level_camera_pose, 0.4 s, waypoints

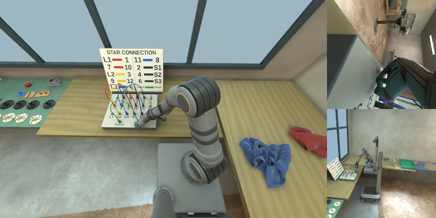R -161 620 302, -59 71 39, -62 -8 -78, 2, tips 12 27 90, 15 45 93, 5 38 53. Base. Head 0 57. Camera 664, 0 84 54, 100 0 0
R460655326441571539438492422002t500500500i500500500m500500500 B500500500 E500500

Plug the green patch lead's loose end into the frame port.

R461658326441571538438492422000t506523485i506477479 E499500
